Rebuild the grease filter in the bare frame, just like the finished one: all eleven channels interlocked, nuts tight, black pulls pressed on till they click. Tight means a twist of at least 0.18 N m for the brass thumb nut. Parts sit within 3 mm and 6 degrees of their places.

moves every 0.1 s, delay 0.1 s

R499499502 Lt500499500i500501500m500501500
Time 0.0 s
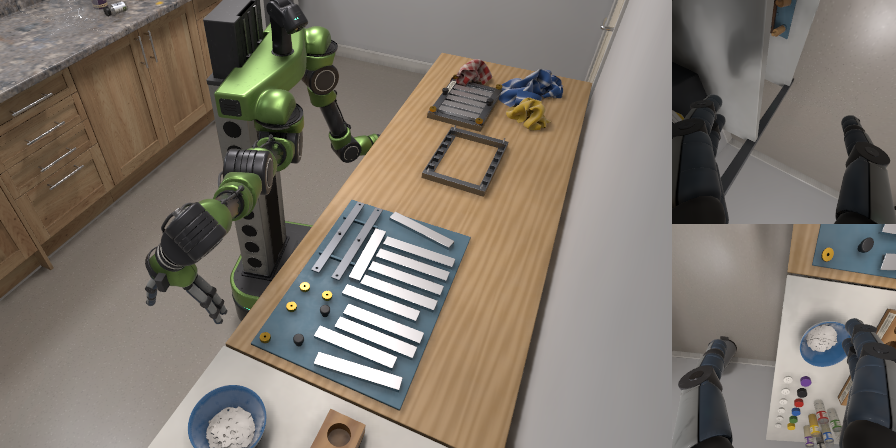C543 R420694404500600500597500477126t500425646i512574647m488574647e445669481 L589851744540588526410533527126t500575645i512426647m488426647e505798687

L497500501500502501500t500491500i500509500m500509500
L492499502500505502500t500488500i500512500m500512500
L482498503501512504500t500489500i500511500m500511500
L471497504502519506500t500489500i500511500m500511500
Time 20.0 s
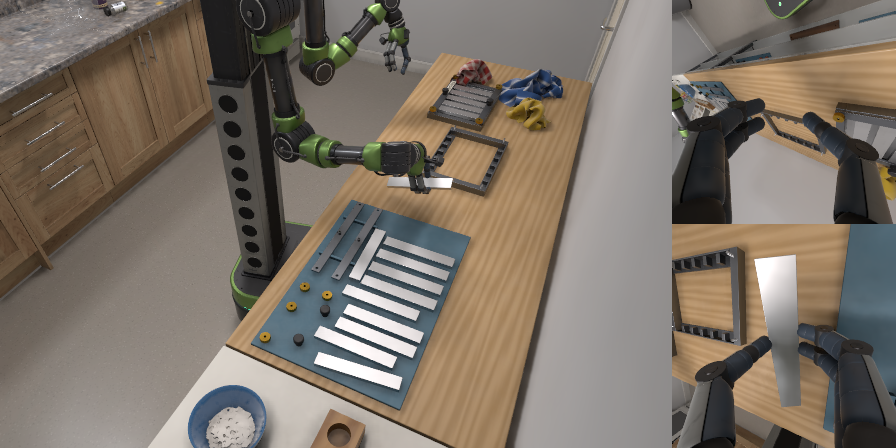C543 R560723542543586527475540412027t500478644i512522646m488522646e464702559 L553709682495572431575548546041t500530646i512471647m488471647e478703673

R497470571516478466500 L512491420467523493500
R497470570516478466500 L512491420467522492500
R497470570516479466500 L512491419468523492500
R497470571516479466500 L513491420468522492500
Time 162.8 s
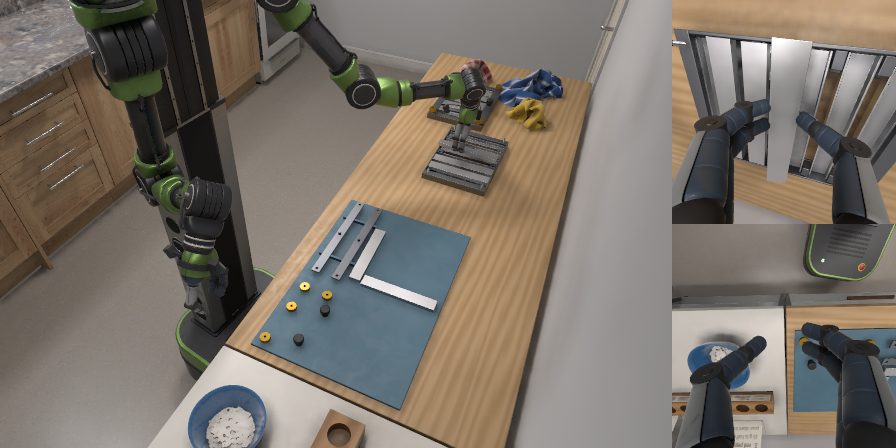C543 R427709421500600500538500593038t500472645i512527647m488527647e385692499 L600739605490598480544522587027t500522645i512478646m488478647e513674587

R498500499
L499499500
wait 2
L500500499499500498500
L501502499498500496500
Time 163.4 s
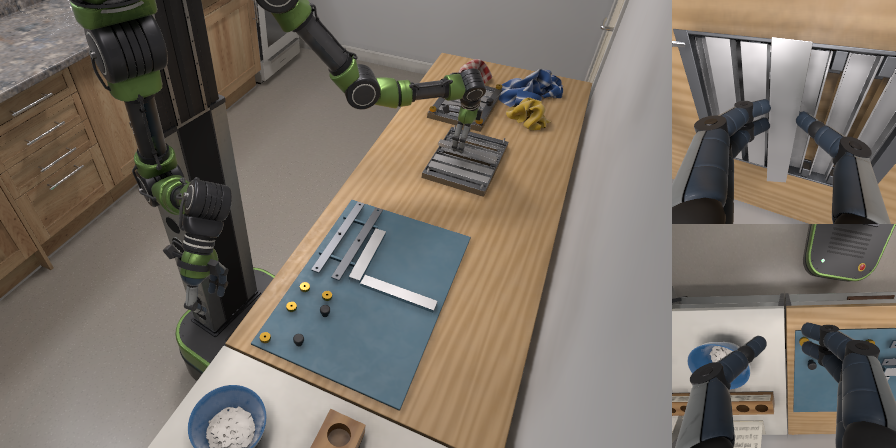C543 R427709421500600500538500593038t500472645i512527647m488527647e386692499 L600739605490598480544522587027t500522645i512478646m488478647e513674587

L501506499497500494500
L501508499497500494500
L500508499
L499506500
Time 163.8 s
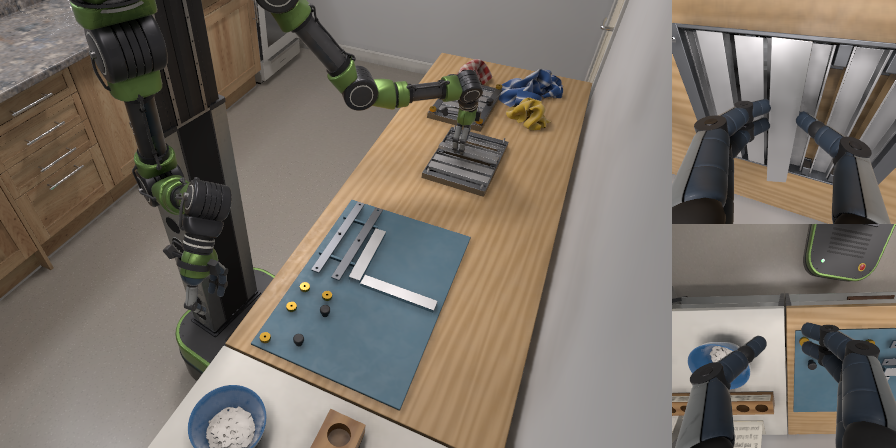C543 R427709421500600500538500593038t500472645i512527647m488527647e386692499 L601741605495597477545522586027t500522645i512478646m488478647e511676587

hold
L497502500
L497501500500500501500
L498502500501500502500
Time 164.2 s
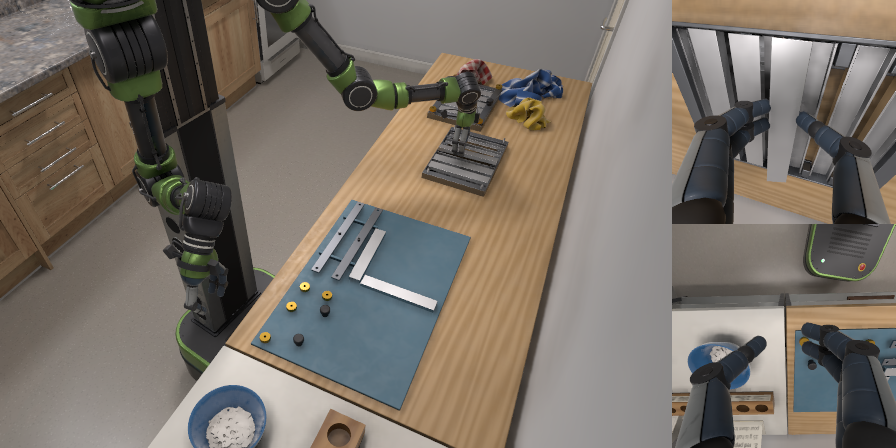C543 R427709421500600500538500593038t500472645i512527647m488527647e386692499 L601743605496597477546522586027t500522645i512478646m488478647e510676587

L499503500502500503500
L500505499
L499505499
L499504500t500488496i500510496m500511496
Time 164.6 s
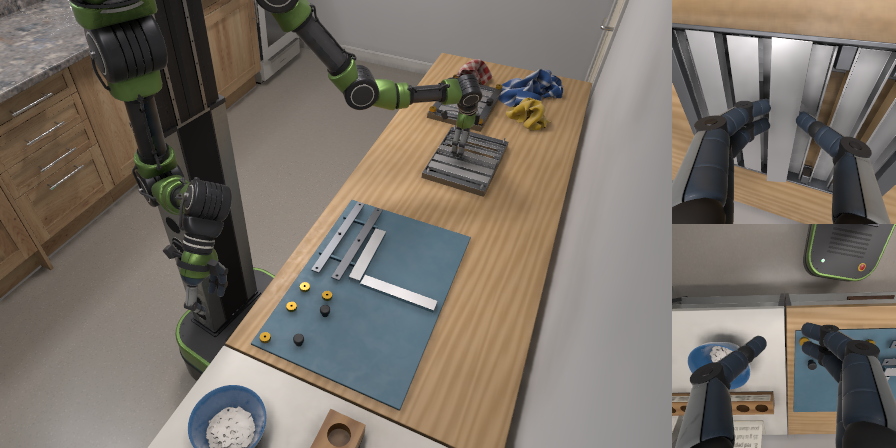C543 R427709421500600500538500593038t500472645i512527647m488527647e386692499 L601745605494597478545522587027t500522645i512478646m488478647e512675587

L499502500t500496499i500504499m500504499
Lt500501500i500499500m500499500
L499499500500500500500t500502500i500498500m500498500
Lt500503500i500497500m500497500
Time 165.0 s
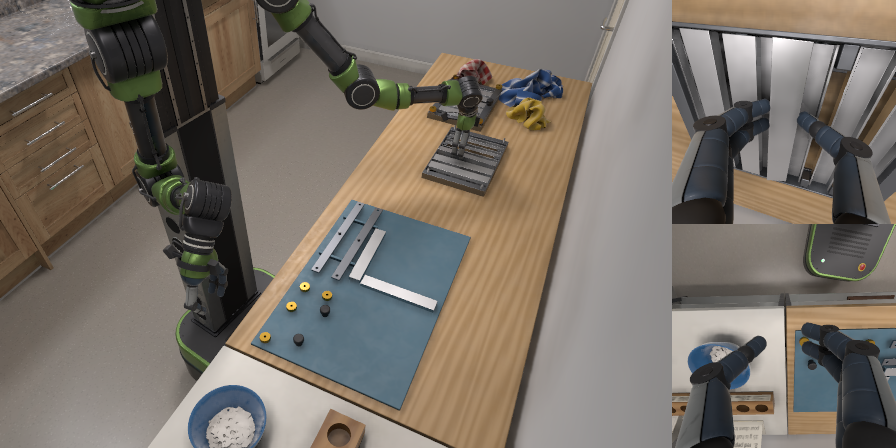C543 R427709421500600500538500593038t500472645i512527647m488527647e386692499 L601746605493597478545522587029t500524645i512477646m488477647e512675587

Li500497500
Lt500502500i500499500m500498500
Li500499500
Lt500501500
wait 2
L499497500
L499495500t500501500
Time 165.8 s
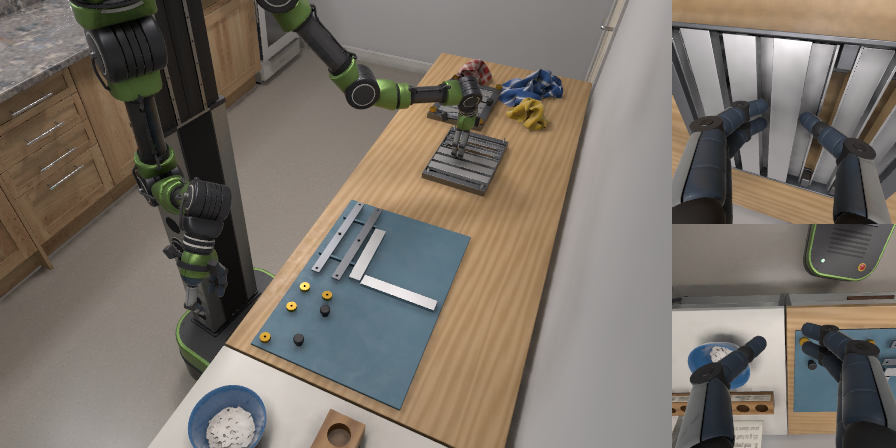C543 R427710421500600500538500593038t500472645i512527647m488527647e386692499 L601746605493597478545522587035t500526645i512474646m488474647e512675587

L498489500
L497484498t500502500i500498500m500499500
L493477492500503500500
L488472485500506499500
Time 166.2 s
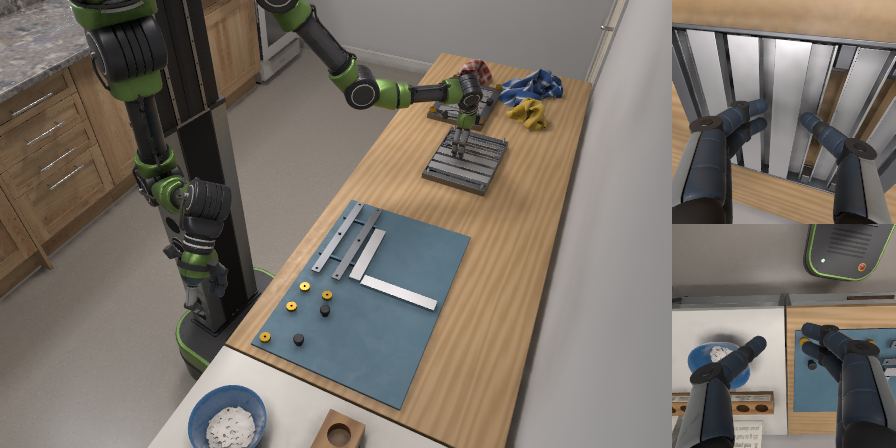C543 R427709421500600500538500593038t500472645i512527647m488527647e386692499 L601743605493597479545522587036t500527645i512474646m488474647e512675587

L480470473501511499500m500499500
L471470461501515498500
L463474450502519497500
L457478443502522497500
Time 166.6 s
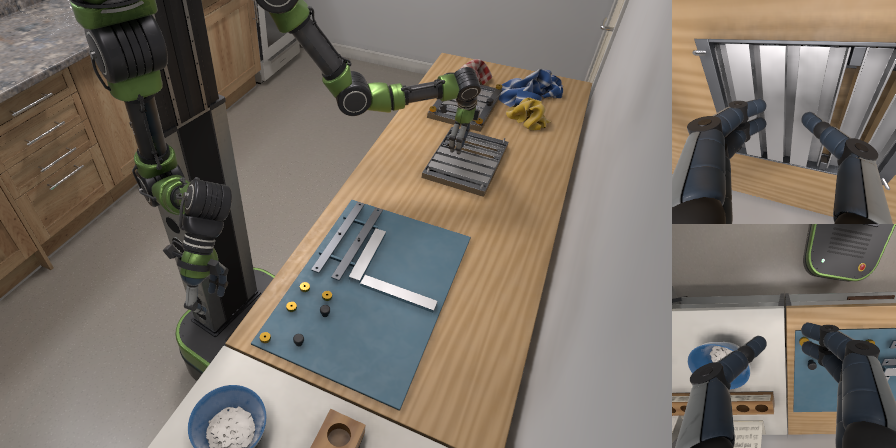C543 R427709421500600500538500593038t500472645i512527647m488527647e386692499 L596735598493598480553521582039t500529645i512472646m488473647e505680584

L454483439502524497500
L453487437501525497500
L452492437501526497500
L452495437501526497500
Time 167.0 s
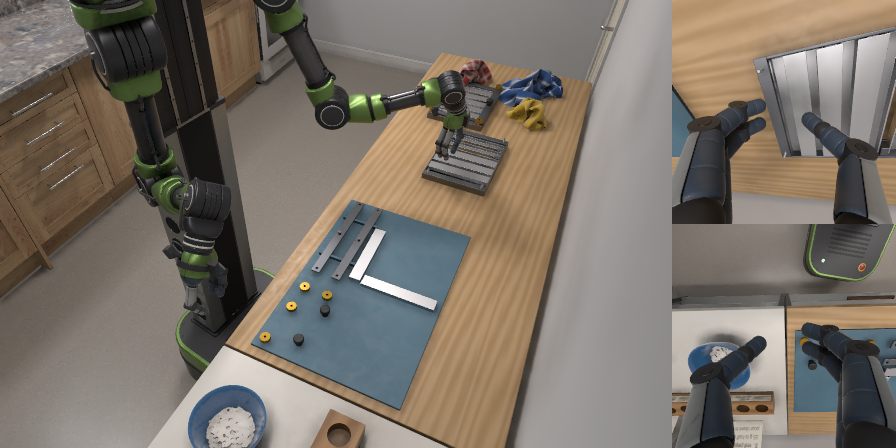C543 R426710421500600500538500593038t500472645i512527647m488527647e386692499 L583729580492598484572516568039t500529645i512472646m488473647e490687578

L452497436501526497500
L452498436501526497500
L452499436501525497500
L452500437502525497500
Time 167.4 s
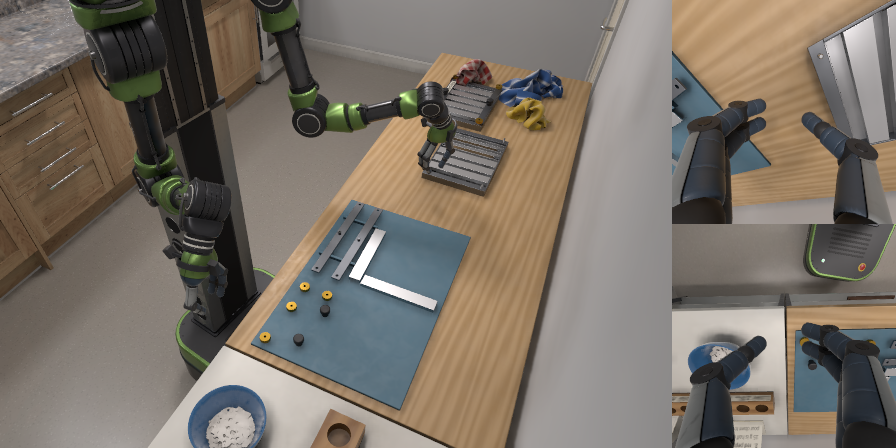C543 R426710421500600500538500593038t500472645i512527647m488527647e386692499 L569728560492599489588512545039t500529645i512472646m488473647e475691575

L453500437502525497500
L453500437501526497500
L453500436501526497500
L452501437501526497500
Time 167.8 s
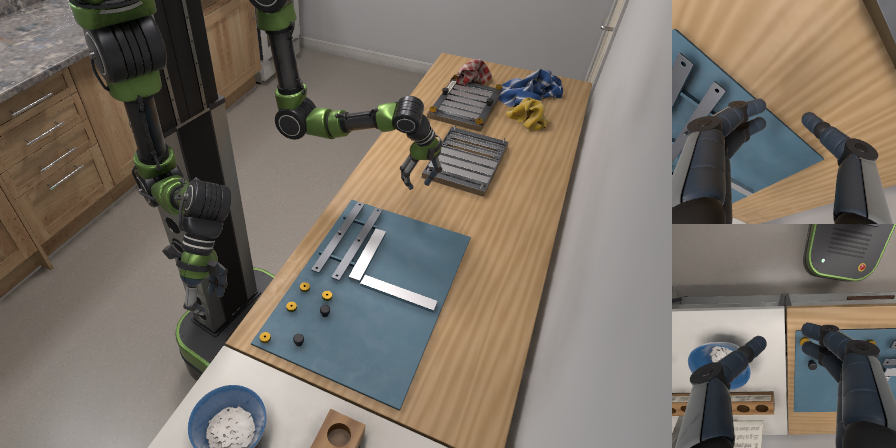C543 R426710421500600500538500593038t500472645i512527647m488527647e386692499 L555728541493600494598508520039t500529645i512472646m488473647e465692575

L452503437501525497500
L453505437501525497500
L453508437501525497500
L454511438501525497500
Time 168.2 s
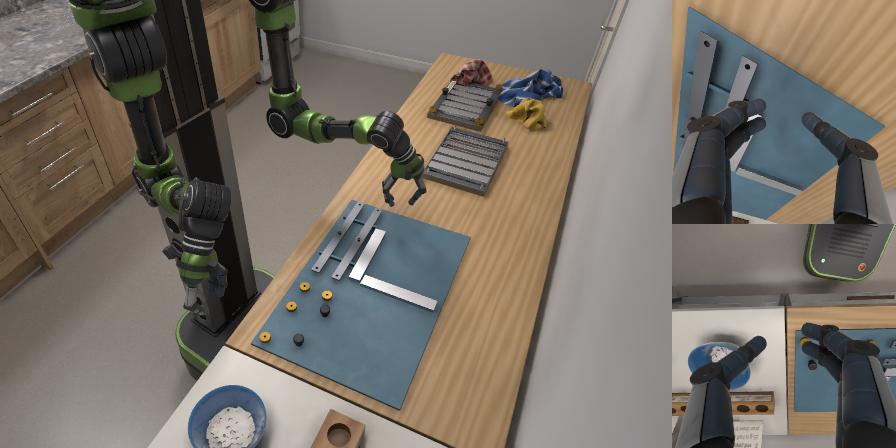C543 R426710421500600500538500593038t500472645i512527647m488527647e386692498 L538729518496600498599504490039t500529645i512472646m488473647e459693576

L457515443501523497500
L462519450500520497500
L471521461500515498500
L479521473500511499500
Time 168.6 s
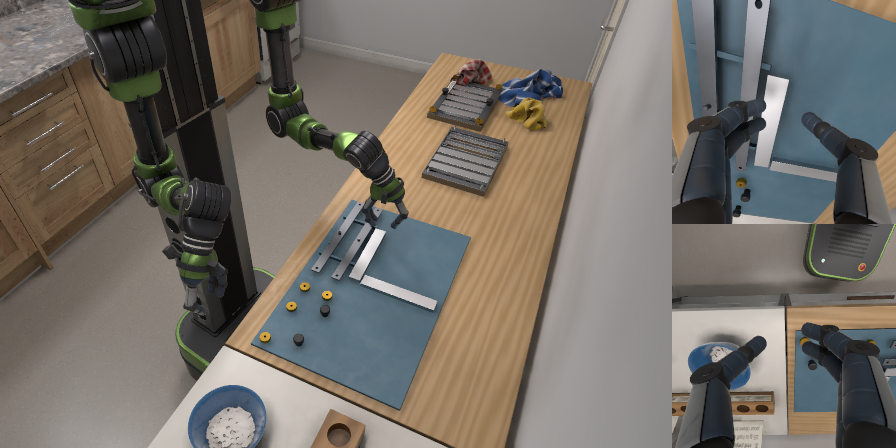C543 R426710420500600500538500593038t500472645i512527647m488527647e386692498 L527733503499600500595501468039t500529645i512472646m488473647e459693576

L488517484
L494513493
L498508498
hold
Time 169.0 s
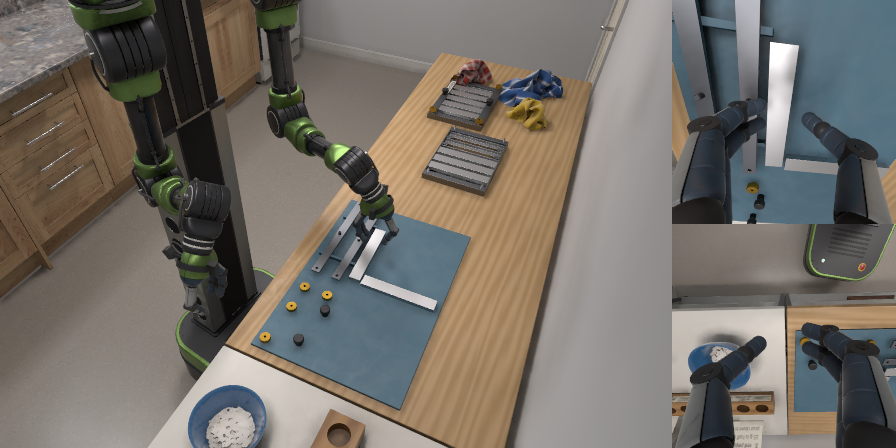C543 R426710420500600500538500593038t500472645i512527647m488527647e386692498 L522739496500600501591501459039t500529645i512472646m488473647e460693575

hold
hold
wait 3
L500500502
hold
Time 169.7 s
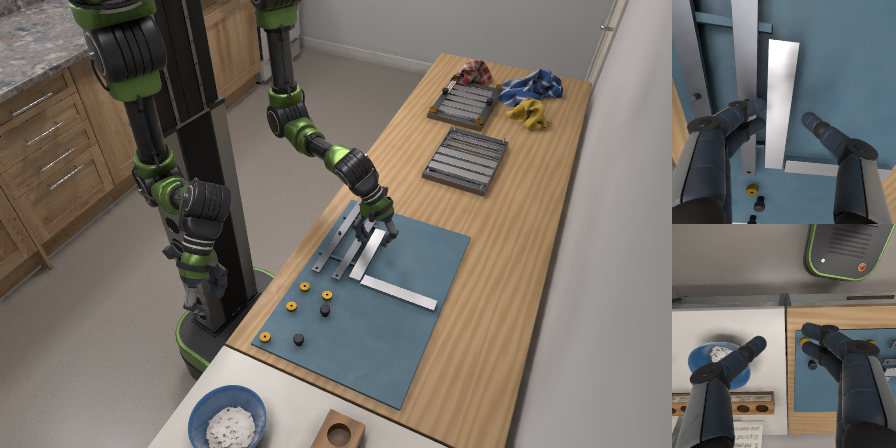C543 R426710420500600500538500593038t500472645i512527647m488527647e386692498 L522740495500600501591500459039t500529645i512472646m488473647e460693575

hold
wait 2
L500502501
L499506501499501500500
L499510502
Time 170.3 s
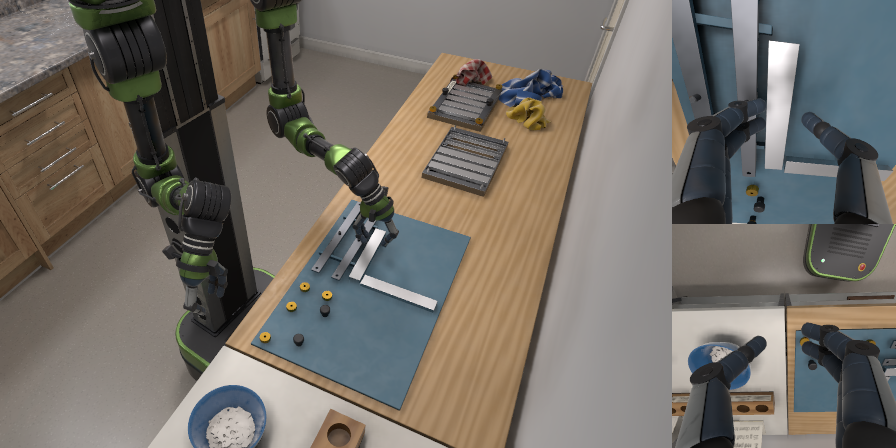C543 R426710420500600500538500593038t500472645i512527647m488527647e386692498 L522740496500600501591500459039t500529645i512472646m488473647e460693575

L499513502
L500512502
L500509501
L502505500
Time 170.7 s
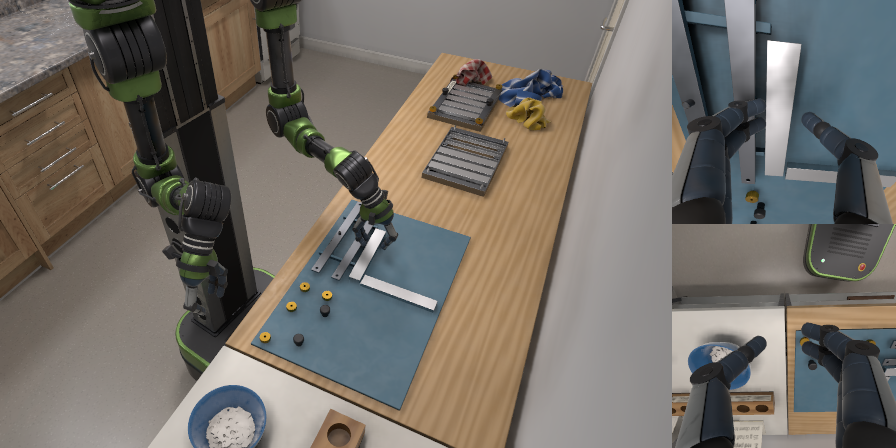C543 R426710420500600500538500593038t500472645i512527647m488527647e386692498 L522744496500600500591500459039t500529645i512472646m488473647e459693576

L504502498
L507500497
L508500496
L508500497
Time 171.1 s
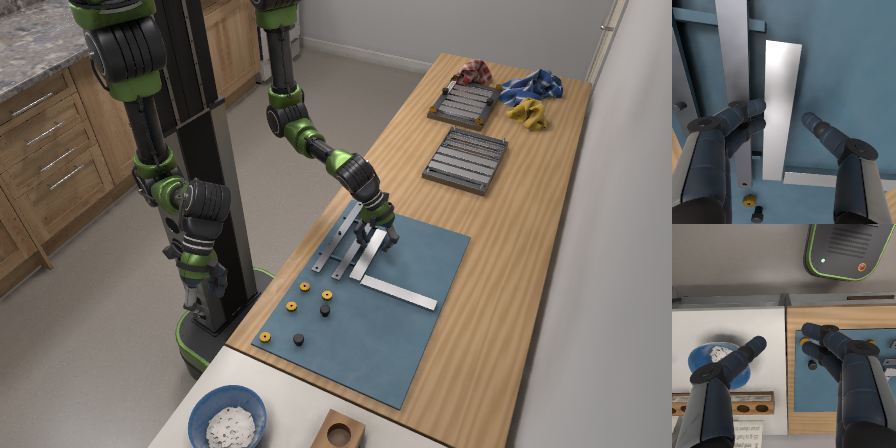C543 R426710420500600500538500593038t500472645i512527647m488527647e386692498 L523745495500600500591500459039t500529645i512472646m488472647e460693575

L506500498
hold
hold
hold
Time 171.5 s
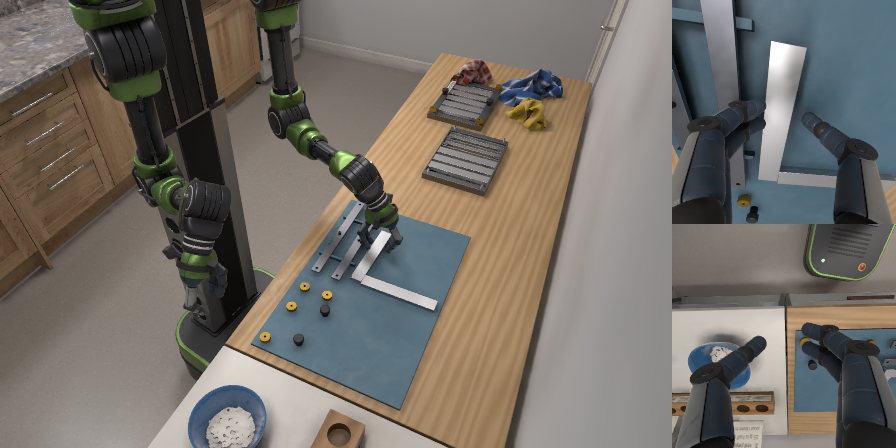C543 R426710420500600500538500593038t500472645i512527647m488527647e386692498 L525745494500600500591500459039t500529645i512472646m488472647e461693573

hold
L498500501500502499500m500501499
L496501501500504499500
L494503502500506500500
L494504502500506500500
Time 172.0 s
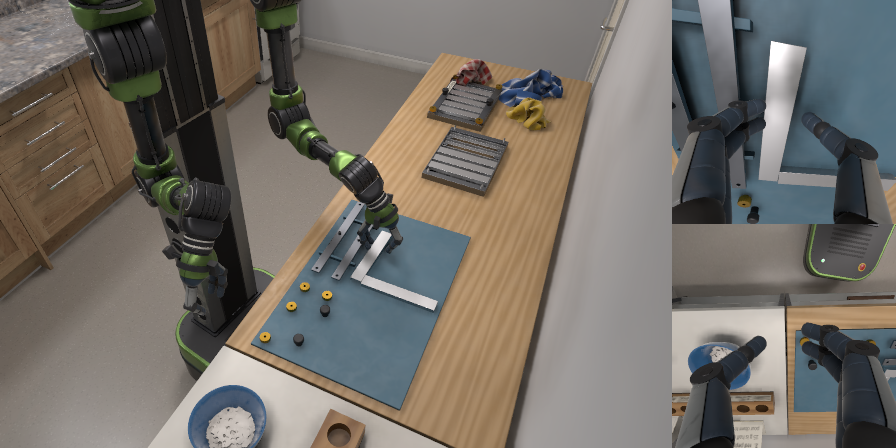C543 R426710420500600500538500593038t500472645i512527647m488527647e386692498 L525745494500600500590500457039t500529645i512472646m488473646e461693574

L495505502500505500500
L497505501m500500501
L498504501
hold
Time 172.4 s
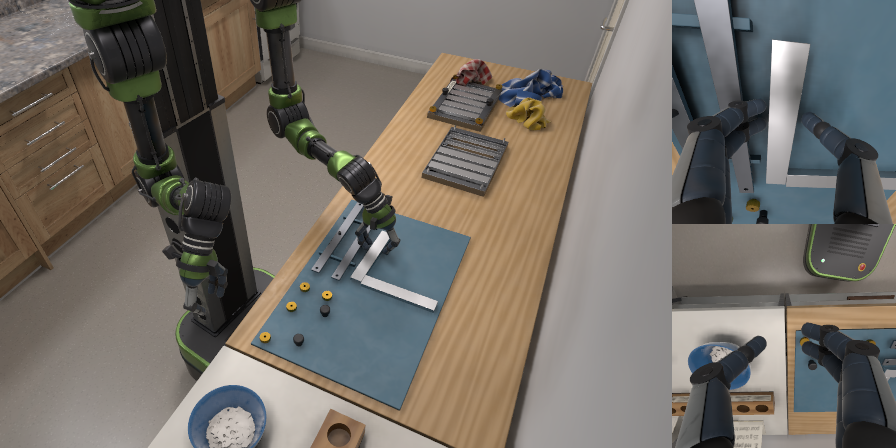C543 R426710420500600500538500593038t500472645i512527647m488527647e386692498 L524747495500600500588500452039t500529645i512472646m488473646e460693575

hold
Lt500496500i500504500m500504500
Lt500495500m500505500
Lt500495500i500504500m500505500
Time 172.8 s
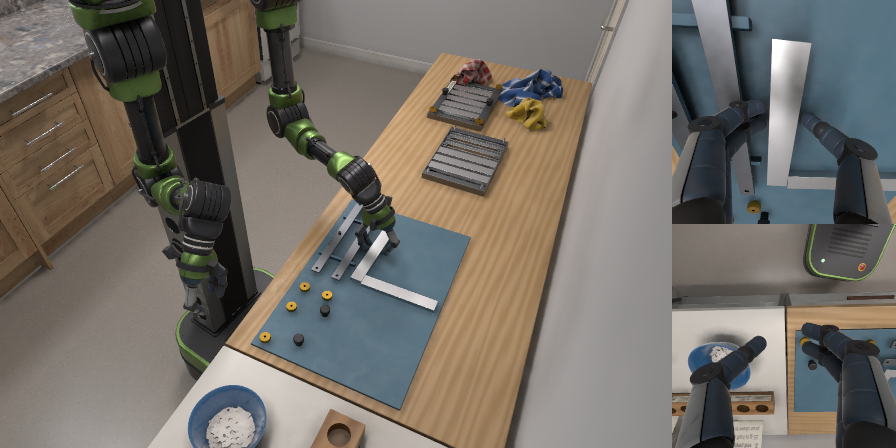C543 R426710420500600500538500593038t500472645i512527647m488527647e386692498 L523747495500600500588500452036t500527645i512474646m488474647e460693575

Lt500495500i500504500m500505500
Lt500499500i500504500m500505500
Li500504500m500501500
Lt500496499i500502500m500504499
Lt500489496i500506498m500508497
Lt500483494i500510497m500512496
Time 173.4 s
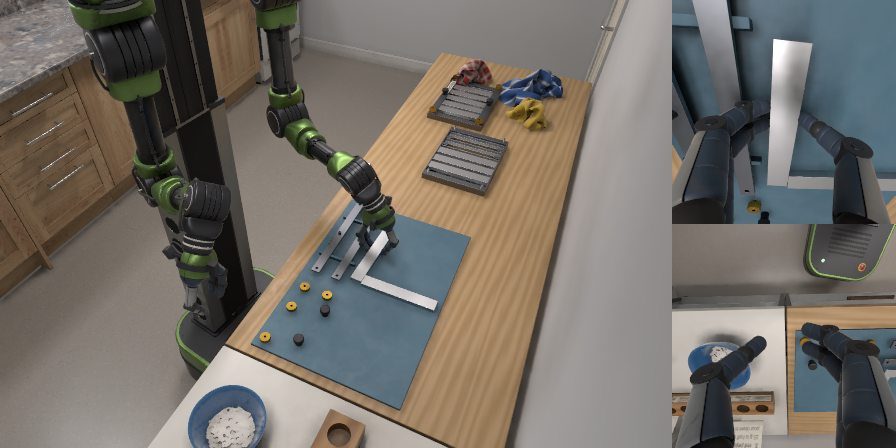C543 R426710420500600500538500593038t500472645i512527647m488527647e386692498 L523747495500600500588500452029t500524646i512478647m488478647e460693575

Lt500483494i500511496m500513496
hold
Li500512496
hold
Lt500485495
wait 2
L500498501
L500496501
L500489501
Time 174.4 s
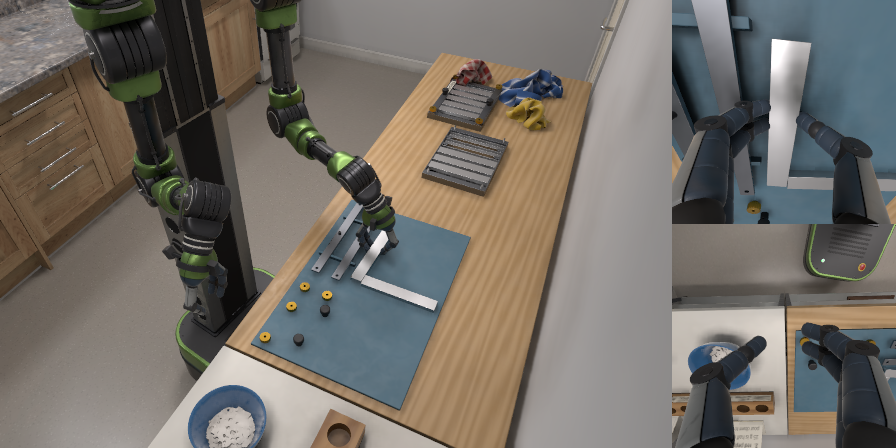C543 R426710420500600500538500593038t500472645i512527647m488527647e386692498 L523747495500600500588500452026t500522645i512478646m488478646e460693575

L501482503500499500500
L506474510499497500500
L512469519499493501500
L522466533499488502500
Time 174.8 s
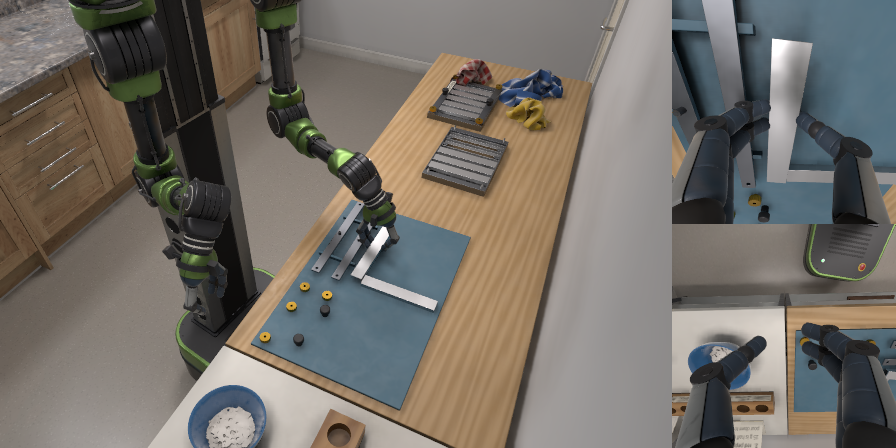C543 R426710420500600500538500593038t500472645i512527647m488527647e386692498 L524743495500600500588500453027t500522645i512478646m488478647e460693575

L531467545499483503500
L538471556499479503500
L543476562499477504500
L545482566500475504500
